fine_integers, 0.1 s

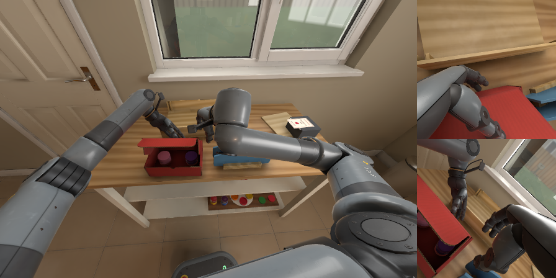R 491 -90 227, 14 3 -99, 98 11 14, 48, tips 17 15 123, 26 79 125, 6 79 125, -15 79 121. L 618 16 107, -71 -50 -49, -64 19 75, 90, tips 17 6 124, 28 -100 125, 6 -100 125, -17 -100 121. Base. Camera 129 -18 566, 69 -16 -71, -22 -97 0
49096,-9011,22695,20356,22717,1754,4765,1669,1468,12348,2647,7893,12463,560,7873,12480,-1547,7914,12097,61793,1607,10655,15252,-14258,-2482,8978,1735,649,12387,2841,-9951,12462,560,-10005,12458,-1735,-9996,12116,0,0,0

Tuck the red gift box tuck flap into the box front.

46411,-6712,24864,21667,22531,475,4761,1711,1477,12389,2630,7919,12465,560,7887,12496,-1548,7923,12098,61783,1600,10612,15264,-14278,-2455,8824,1685,536,12427,2846,-9946,12465,560,-9990,12452,-1701,-10017,12113,-1,0,1
